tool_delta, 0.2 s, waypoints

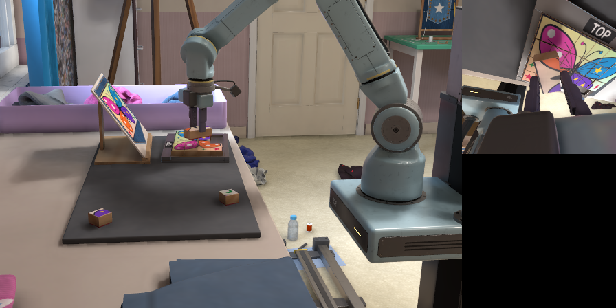R -71 387 1479, 0 100 0, -58 0 82, 31. Camera 482, 0 30 96, 100 -1 0

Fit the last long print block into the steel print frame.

R433526510500500419495
